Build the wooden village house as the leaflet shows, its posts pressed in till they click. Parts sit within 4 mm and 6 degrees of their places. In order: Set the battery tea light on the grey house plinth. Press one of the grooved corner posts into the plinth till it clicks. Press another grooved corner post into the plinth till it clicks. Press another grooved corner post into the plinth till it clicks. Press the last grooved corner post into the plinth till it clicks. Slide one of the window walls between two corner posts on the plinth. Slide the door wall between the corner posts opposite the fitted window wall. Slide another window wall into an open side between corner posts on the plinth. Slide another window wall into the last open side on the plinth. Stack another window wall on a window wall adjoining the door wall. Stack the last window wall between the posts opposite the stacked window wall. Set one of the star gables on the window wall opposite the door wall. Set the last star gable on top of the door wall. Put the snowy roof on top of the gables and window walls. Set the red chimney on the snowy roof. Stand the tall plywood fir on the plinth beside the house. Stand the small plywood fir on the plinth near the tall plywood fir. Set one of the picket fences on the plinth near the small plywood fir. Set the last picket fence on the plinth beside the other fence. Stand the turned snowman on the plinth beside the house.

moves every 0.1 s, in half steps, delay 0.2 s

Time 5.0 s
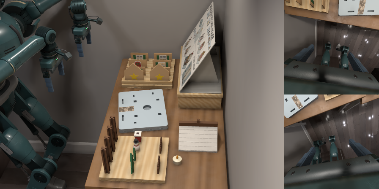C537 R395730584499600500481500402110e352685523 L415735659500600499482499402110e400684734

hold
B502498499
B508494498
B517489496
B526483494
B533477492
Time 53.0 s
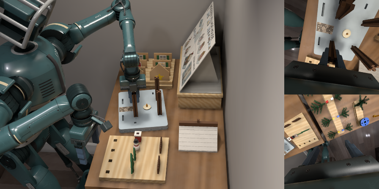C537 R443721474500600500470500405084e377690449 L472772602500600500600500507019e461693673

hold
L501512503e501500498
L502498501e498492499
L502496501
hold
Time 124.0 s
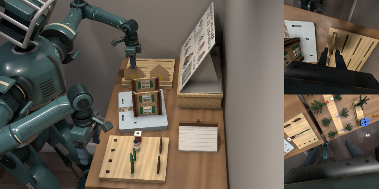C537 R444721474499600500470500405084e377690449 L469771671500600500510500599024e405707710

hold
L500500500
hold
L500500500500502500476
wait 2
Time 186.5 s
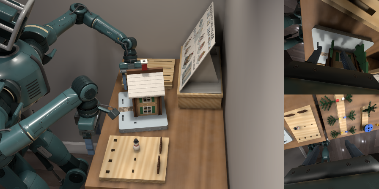C537 R446721484499600500489500401084e385689447 L469782641504590456600499507066e405708699

hold
hold
L499494504
L497472514
L484452520502504501500
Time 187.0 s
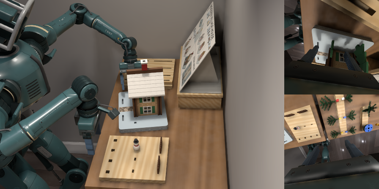C537 R446721484499600500489500401084e385689447 L469782641504590456600499507084e404708699

L456448516506512500500
L428454506508522501500
L410466495511526500500
L400476488513530498500
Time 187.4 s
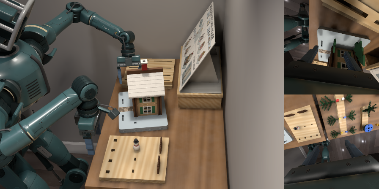C537 R446721484499600500489500401084e385689447 L467775644503590457600499505084e399706702

L396484482515532499500
L398486476515532499500
L403488467516534497500
L416490457514534497500
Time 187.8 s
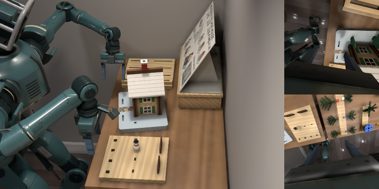C537 R446721484499600500489500401084e385689447 L444768643495594467598499482084e387707706

L438494442514534497500
L460496428515534495500e583474475
L492500416513534494500e623458455
L520502409512534491500
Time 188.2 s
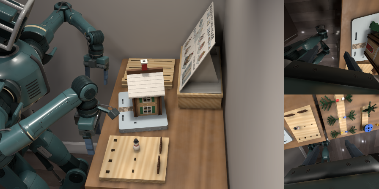C537 R446721484499600500489500401084e385689447 L426766634492598480591499458084e387707706

L543504409512534491500
L558506415512534491500
L570508417510534489500
L575508421509534488500
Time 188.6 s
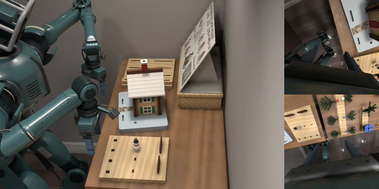C537 R446721484499600500489500401084e385690447 L429767615495600492577499436084e416698691

L580506425509532488500e565486402
L583506428509532488500
L587508429507532486500
L586510431505532485500
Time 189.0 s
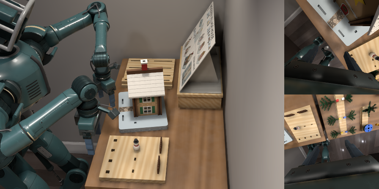C537 R446721484499600500489500401084e385690447 L444768597501600501559500419084e434695670

L586508431505532485500
L586508431505532485500
L586508431503532486500
L582510436503530486500
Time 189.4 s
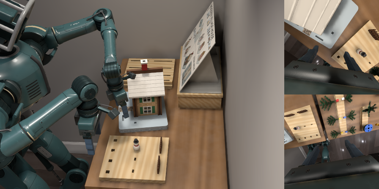C537 R446721484499600500489500401084e385690447 L460770584510599504541500409084e442695651

L582510438503530486500
L580514437501528485500
L577516439501528485500
L571518445500526487500
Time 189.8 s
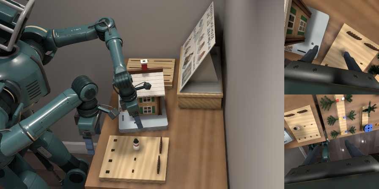C537 R446721484499600500489500401084e385690447 L479772567522597504516500401084e446699635

L565522449500524489500
L556528456500520489500
L538532471498514493500
L521530488498508495500
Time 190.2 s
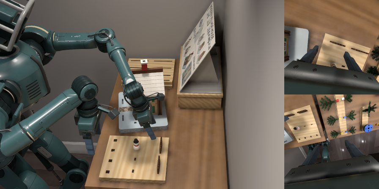C537 R446721484499600500489500401084e385690447 L494776554531595499497500400084e446705621

L511518498499502497500
L504506501
hold
hold
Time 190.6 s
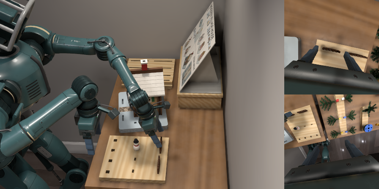C537 R446721484499600500489500401084e385690447 L499781550534594496490499400084e445710616

L498524499
L496546499
L496550499500502500500
L500538500
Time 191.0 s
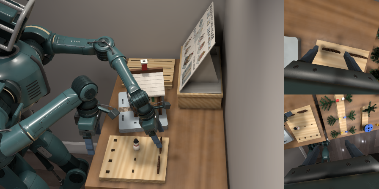C537 R446721484499600500489500401084e385690447 L499783550534594496491499400084e445711615

L500522500
hold
hold
hold
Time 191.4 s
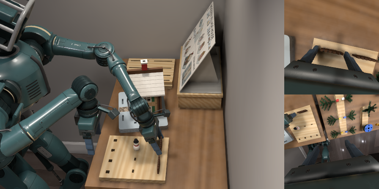C537 R446721484499600500489500401084e385690447 L499791550534594496490499401084e444716614

L502498501500500500460
L500500500500500500460
L500500500500500500460
L500500500500500500460
L500500500500500500490
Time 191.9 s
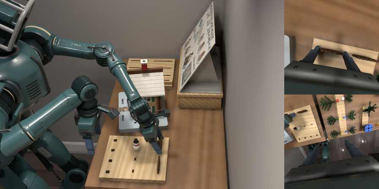C537 R446721484499600500489500401084e385690447 L499791550534594496490499401072e444716614

L500500500500500500490
L499486502500500500490
L497462501
L484446514500498500500
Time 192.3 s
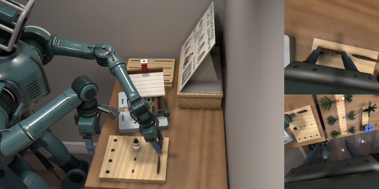C537 R446721484499600500489500401084e385690447 L499791550534594496490499401067e444716614

Re500498500 L461446531e509444552
L443456545499496502500
L434468555499496502500
L425476560499496502500
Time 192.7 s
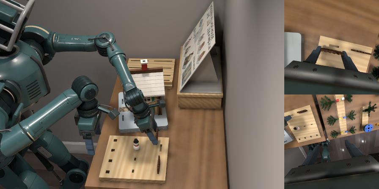C537 R446721484499600500489500401084e385690447 L494780554535594496491499400067e446708621

L422480563502494501500
L419484565502494501500
L417486566501496503500
L418488568501496503500
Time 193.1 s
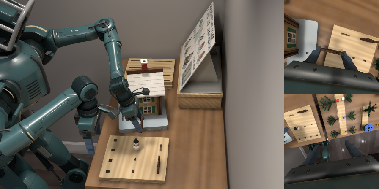C537 R446721484499600500489500401084e385690447 L478775567535594497495499400067e445699636

L417488570499494502500
L419488571500494500500
L422488574502494501500
L425488579501494503500e467482567
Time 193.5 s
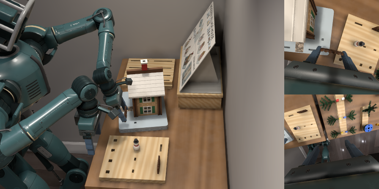C537 R446721484499600500489500401084e385690447 L461772582535594498498499400067e442694651

L432488582
L447488589502496501500
L470488595502494501500
L489488602500494500500
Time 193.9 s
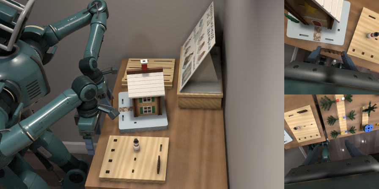C537 R446721484499600500489500401084e385690447 L446769599535594499501499400067e435691667

L505490604500494500500
L519506594
L532536571502496501500e438546554
L538560548e475542523
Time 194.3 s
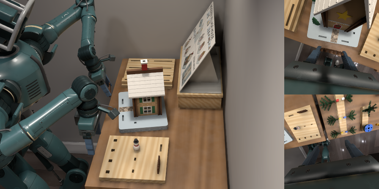C537 R446721484499600500489500401084e385690447 L444767621535594501505499400067e417693690

L537570528e501538503
L530562511e515532493
L522550504
L513530500
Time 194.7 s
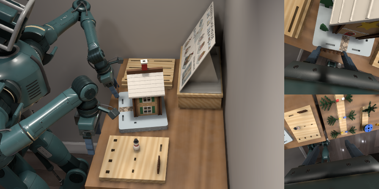C537 R446721484499600500489500401084e385690447 L452780630534594502507500400067e409702696

L504512499
hold
hold
L505502504
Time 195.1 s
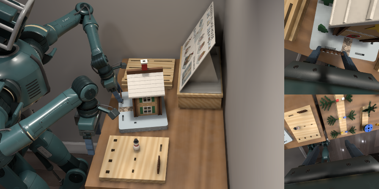C537 R446721484499600500489500401084e385689447 L455785630535594502507500400067e412705695

L510506508500498500500
L506514506
L501520503
L500522500
L500522500
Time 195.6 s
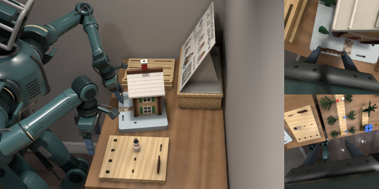C537 R446721484499600500489500401084e385689447 L456787631534594502507500400067e412706695

L500514500
hold
hold
L500502500500500500517
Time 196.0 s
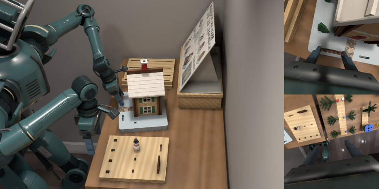C537 R446721484499600500489500401084e385689447 L456791631535594503507500400067e413707694

hold
hold
hold
hold
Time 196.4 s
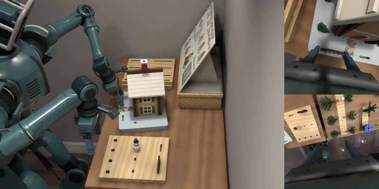C537 R446721484499600500489500401084e385689447 L456791631535594503507500400081e413707694

hold
R508496507501500498500 L496488501
R521490518499500496500 L485466499
R539498533499500491500 L470448502
R554522545498500489500 L452442508
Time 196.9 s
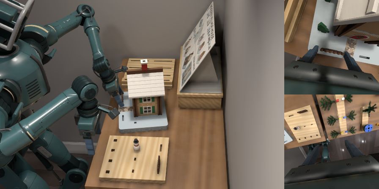C537 R446721484500600500489500401084e385689447 L456790631535594503507500400084e413707694

R563544550498500487500 L449450529
R564556553498500487500 L464468559
R566560553498500487500 L487482583
R567562556499500485500 L511486593
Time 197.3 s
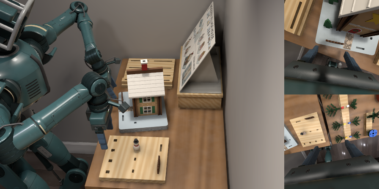C537 R457725493507600499489500401084e393688451 L447779634535594503507500400084e402705700

R568566554499500485500 L520486599500500500500e391528518
R566568553499500485500 L511488600e396534511
R563566550498500487500 L496488594
R561568550498498487500 L488488587
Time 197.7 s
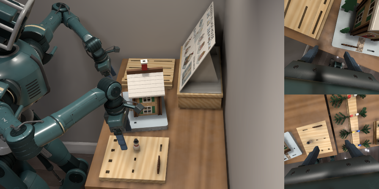C537 R471738505517599498489500401084e404692458 L447775654535594502507500400084e378710708

R558574546498498487500e543522541 L486494569
R555578543498500487500 L488500547
R548578537498500489500 L492504527
R542580532499500491500
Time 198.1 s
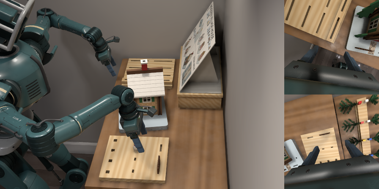C537 R484753516526597497490500400084e414697466 L445773672535594502507499400084e360716707

R535582526499500491500
R526582518
R513570511499500496500
R505554504
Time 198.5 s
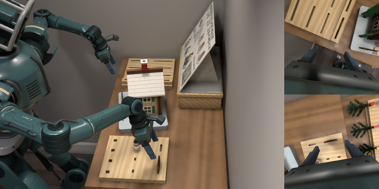C537 R493771523532595496490500401084e421705474 L444773675535594502507499400084e357716707

R502532501
hold
R500502500
hold
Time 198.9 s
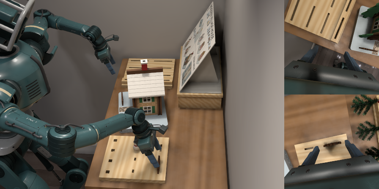C537 R495782524534594496490500401084e423711477 L444773675535594502507500400084e357716707

hold
R501524498502500501500
R501546498504500501500
R498552499
R500540500
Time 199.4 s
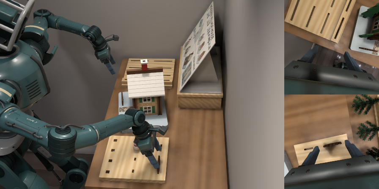C537 R495784524534594497490500401084e423712477 L444773675535594502507500400084e357716707

R500522500
hold
hold
hold
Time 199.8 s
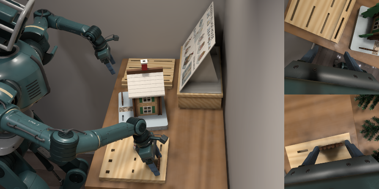C537 R495793524534594498490501401084e423717478 L444773675535594502507500400084e357716707

R500500500500500500460
R500500500500500500460
R500500500500500500460
R500500500500500500460
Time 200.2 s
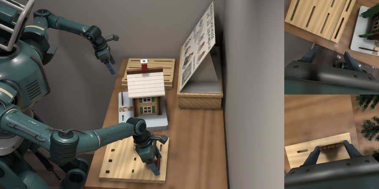C537 R495793524534594498490501401073e423717478 L444773675535594502507500400084e357716707

R500500500500500500490
R500500500500500500490
R500484500500500500490
R499456502
R492430510
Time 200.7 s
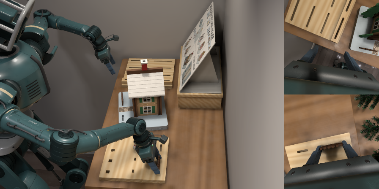C537 R495793524534594498490501401066e423717478 L444773675535594502507500400084e357716707

R481414523
R468416542499498502500
R455432560499496502500
R443452575500494500500
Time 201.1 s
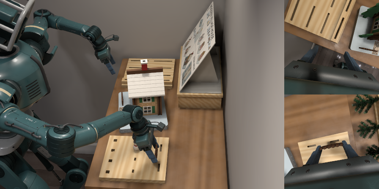C537 R492777528534594498490501400066e422710476 L444773675535594502507500400084e357716707

R437468581500494500500
R433482586500494500500
R434494589500494500500e519484541
R434498589500494500500
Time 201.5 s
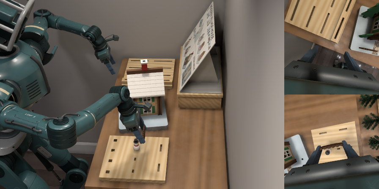C537 R479768544534594499494501400066e424704479 L444773675535594502507500400084e357716707

R432498588502494501500
R434498589502494501500
R433500591500494500500
R435500591500494500500
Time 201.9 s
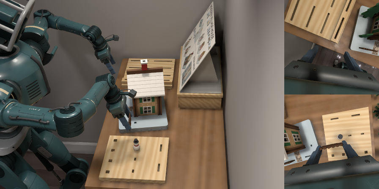C537 R465767563534594501499501400066e428701489 L444773675535594502507500400084e357717707

R437500592502494501500
R445498595502494501500
R451498599500494500500
R475514589500494500500
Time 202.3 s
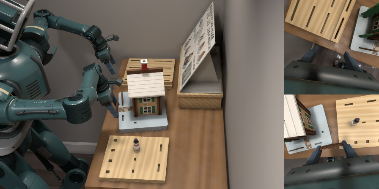C537 R451767582534594502503501400066e432701505 L444773675535594502507500400084e357717707

R510540567
R534562540500498500500
R540574519500498500500
R534570506
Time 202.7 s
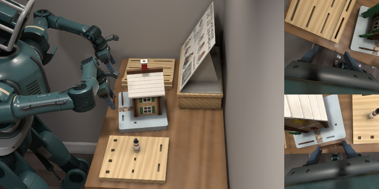C537 R448772600534594503506501400066e433704523 L444773675535594502507500400084e357717707

R525554501
R515532499
R506514500
hold
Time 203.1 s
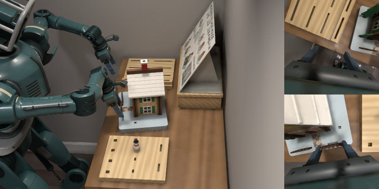C537 R455785601534594503507501400066e433712527 L444773675535594502507500400084e357717707

hold
R501506498
R501514496
R501518496
R501520498
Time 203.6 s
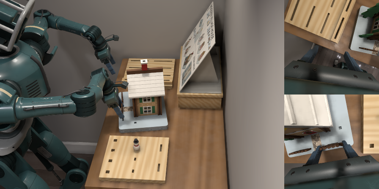C537 R455786601534594503507501400066e433713527 L444773675535594502507500400084e357717707

R500522500
R499520502
R499512502
R500504500
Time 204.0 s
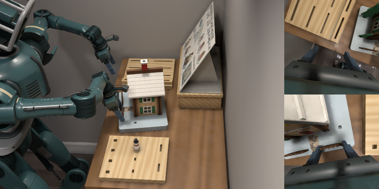C537 R455791601534594503507501400066e432716527 L444773675535594502507500400084e357717707

hold
R500502500499500502500
hold
hold
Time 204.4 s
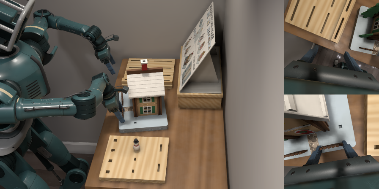C537 R455792601534594503507501400066e432716528 L444773675535594502507500400084e357717707

R500502500498500499517
hold
R500502500500500500500
hold
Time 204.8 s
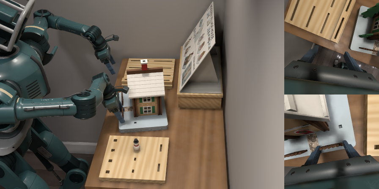C537 R455792601533594503507500400076e432716528 L444773675535594502507500400084e357717707

R498496499
R488476498
R476454496499504502500
R460446486500514506500
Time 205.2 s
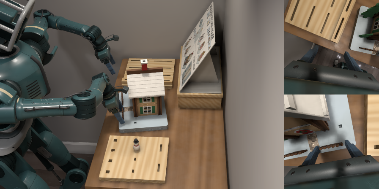C537 R455792601533594503507501400083e432716528 L444773675535594502507500400084e357717707

R446452474500524511500
R441466468502530513500
R444482467501532515500
R449490465501534515500
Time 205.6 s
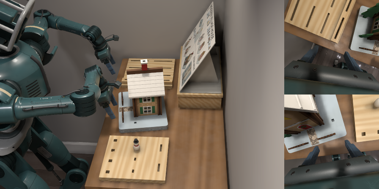C537 R445781597529596499494501400083e433711525 L444773675535594502507500400084e357717707

R453492464503534516500
R465494462505532517500
R474494459505532517500
R483494458505534515500
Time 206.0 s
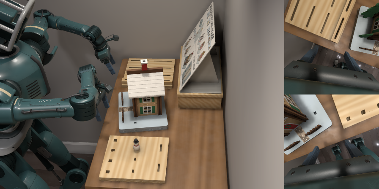C537 R435778589517598495470501405083e433711519 L444773675535594502507500400084e357717707

R492494457508534513500
R503492456508532513500
R510492455508534513500
R516494455509534512500
